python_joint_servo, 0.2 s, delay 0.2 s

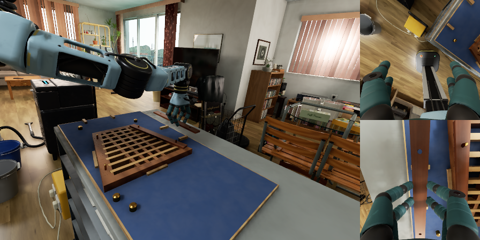R joints 64 48 -49 47 -116 92 25, 557 -495 83, 0 0 -100, -84 55 0, 22, tips 19 -19 130, 19 19 130, -19 19 131, -19 -19 130. L joints 119 47 -93 115 -65 98 -20, 385 144 308, 0 0 -100, 0 -100 0, 112, tips 19 66 131, 19 -66 131, -19 -66 131, -19 66 131. Torso joints 748. Base. Camera -172 -666 372, 91 21 -35, 25 -97 8
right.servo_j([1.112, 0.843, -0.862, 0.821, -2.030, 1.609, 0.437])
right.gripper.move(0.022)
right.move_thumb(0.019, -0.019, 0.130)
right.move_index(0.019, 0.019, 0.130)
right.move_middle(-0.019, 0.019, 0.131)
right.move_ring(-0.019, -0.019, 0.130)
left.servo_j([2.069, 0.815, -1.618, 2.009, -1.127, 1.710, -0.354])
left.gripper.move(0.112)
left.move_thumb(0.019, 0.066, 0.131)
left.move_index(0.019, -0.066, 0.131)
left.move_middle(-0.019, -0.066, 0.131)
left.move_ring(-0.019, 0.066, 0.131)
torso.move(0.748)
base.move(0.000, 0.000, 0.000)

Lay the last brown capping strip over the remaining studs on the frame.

right.servo_j([1.119, 0.840, -0.863, 0.815, -2.031, 1.613, 0.434])
right.gripper.move(0.007)
right.move_thumb(0.019, -0.003, 0.124)
right.move_index(0.019, -0.008, 0.118)
right.move_middle(-0.019, -0.009, 0.117)
right.move_ring(-0.019, 0.008, 0.117)
